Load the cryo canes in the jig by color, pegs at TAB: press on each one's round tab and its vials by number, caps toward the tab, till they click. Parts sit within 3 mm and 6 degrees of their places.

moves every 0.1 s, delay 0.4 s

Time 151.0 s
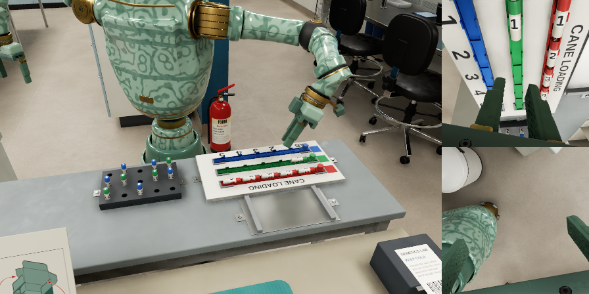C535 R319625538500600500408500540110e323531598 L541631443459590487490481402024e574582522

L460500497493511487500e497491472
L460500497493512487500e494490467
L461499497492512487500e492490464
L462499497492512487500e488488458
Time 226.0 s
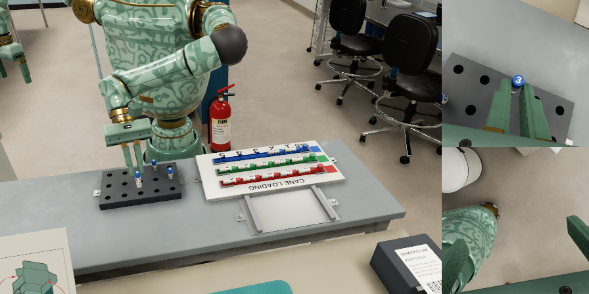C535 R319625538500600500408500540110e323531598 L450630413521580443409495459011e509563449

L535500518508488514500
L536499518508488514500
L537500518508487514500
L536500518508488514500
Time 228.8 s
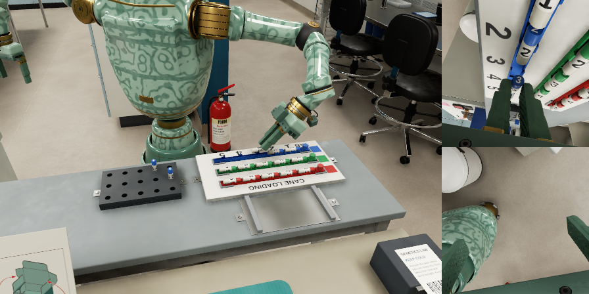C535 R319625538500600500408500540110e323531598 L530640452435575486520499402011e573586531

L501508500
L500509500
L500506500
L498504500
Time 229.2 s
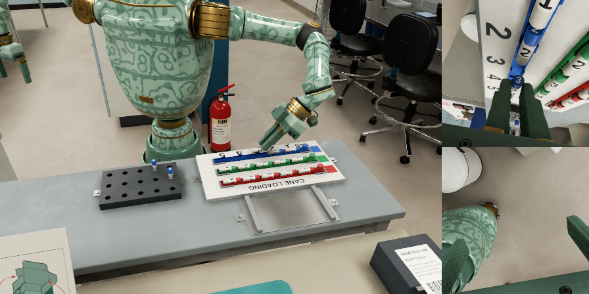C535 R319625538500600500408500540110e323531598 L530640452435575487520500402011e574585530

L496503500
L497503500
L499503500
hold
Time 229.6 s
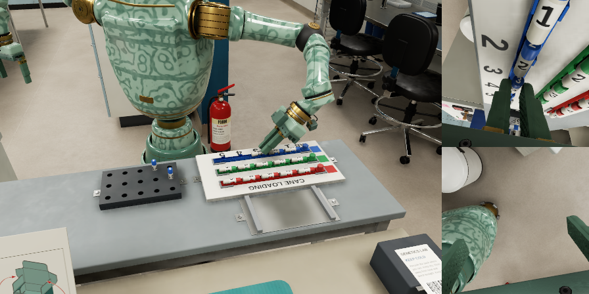C535 R319625538500600500408500540110e323531598 L530643452435575487520500402011e573586529

L500502500500500500512
hold
hold
hold
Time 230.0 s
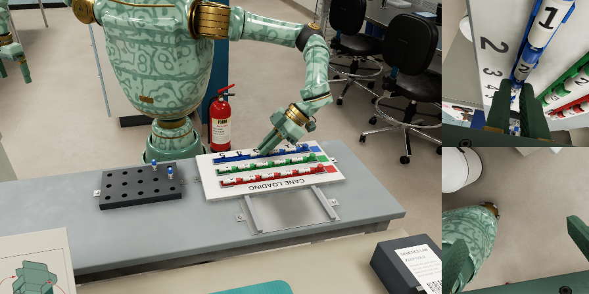C535 R319625538500600500408500540110e323531598 L530644452435575487520500402011e573586529

L500498500
L501495500
L501492501
L501493501e500500503
L500495500e500501501
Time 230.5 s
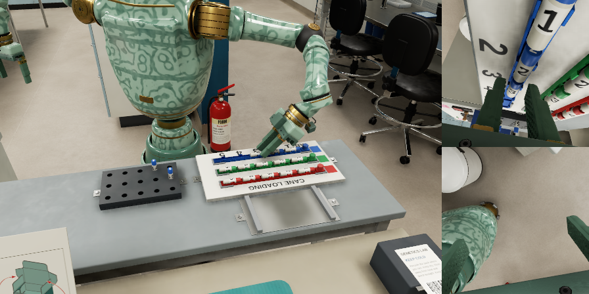C535 R319625538500600500408500540110e323531598 L530645452435575487520500402023e573586529

Le499503500
hold
hold
L501501501500500500477
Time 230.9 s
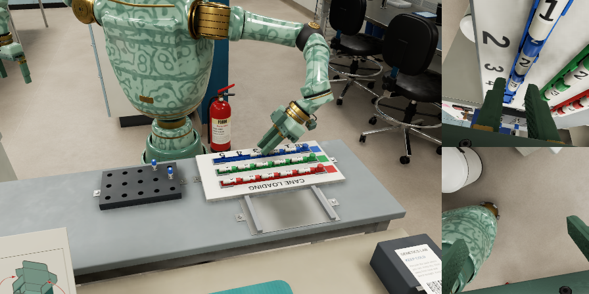C535 R319625538500600500408500540110e324531598 L530642452435575487520500402023e573586530

hold
hold
L500499500
L500500500
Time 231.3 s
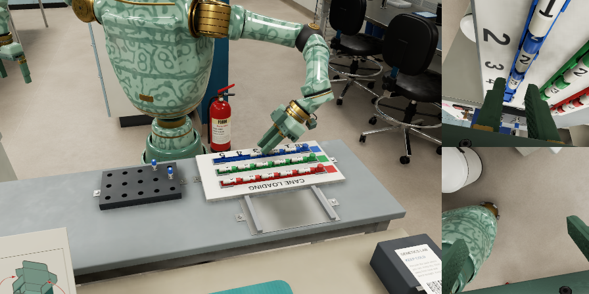C535 R319625538500600500408500540110e323530598 L530642452435575487520500402023e573587530

L499503500500500499500
L499507500
L498508500500500499500
L498510500
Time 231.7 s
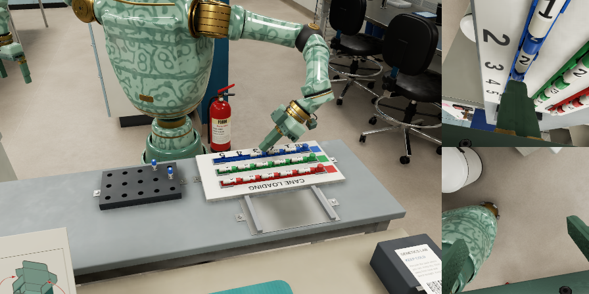C535 R319625538500600500408500540110e323530598 L530642452435575487520500402000e573587530

L498511500
L498512500501501498500
hold
hold
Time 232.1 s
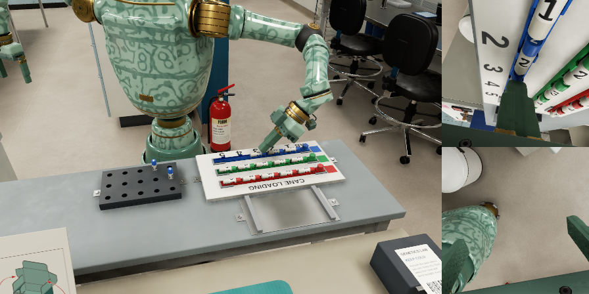C535 R319625538500600500408500539110e323530598 L530643452436575486520499402000e573587530

L499505500501500500500
L500499500501500501500
L500492500
L500484500499501499500
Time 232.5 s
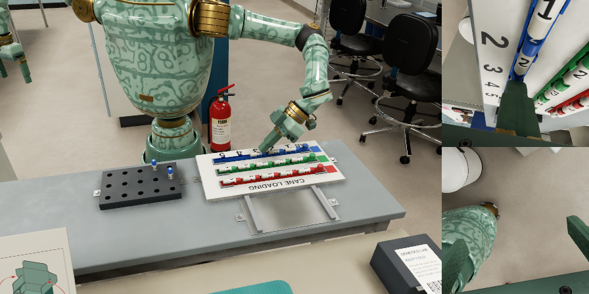C535 R319625538500600500408500540110e323530598 L530643452436576486520499402000e573586529

L497476500497504495500
L494473499495508491524e502493498
L489479497493511488500
L484489496493512487500
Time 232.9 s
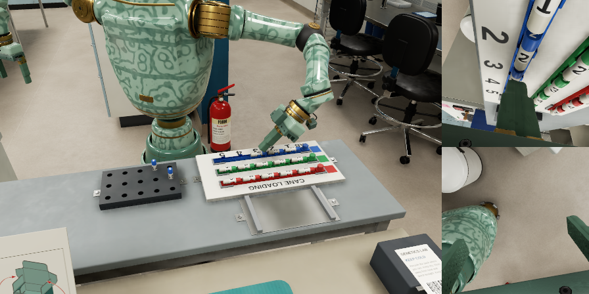C535 R319625538500600500408500540110e323530598 L530640452436576487519499402000e574585530

L478495495493512487500
L474498494493512486500
L470499493492512486500
L468500493492511486500
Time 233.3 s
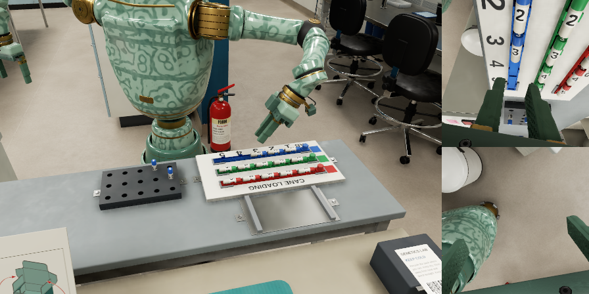C535 R319625538500600500408500540110e323531598 L525631451447584488504488401024e574582527

L467500493492511487500
L468499493493512487500
L468499493493512487500
L467499493492512486500
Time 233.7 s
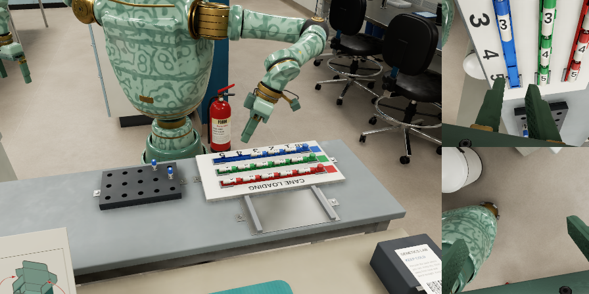C535 R319625538500600500408500540110e323531598 L513631448463592486484479404024e574578516

L467499493492511486500
L467499493492511486500
L467499493492512487500
L467500493493512487500e467488451
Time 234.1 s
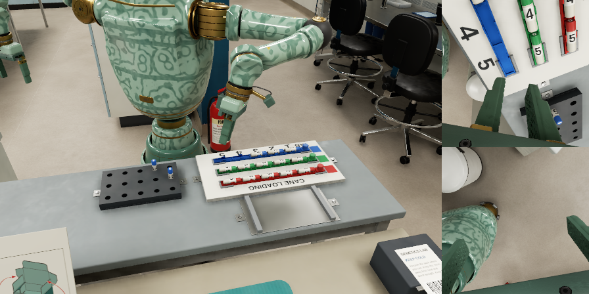C535 R319625538500600500408500540110e323531598 L500631445479596480463474411024e570574499

L467500493493512486500e462487452
L468499493492511486500
L467500494492512487500
L468501494493512487500
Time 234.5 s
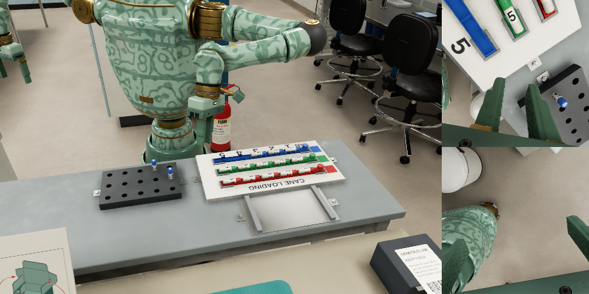C535 R319625538500600500408500540110e323531598 L485631442494596472444474422024e558570478

L468503494493512486500
L469504494492511486500
L471504494492511487500
L475504495493512487500
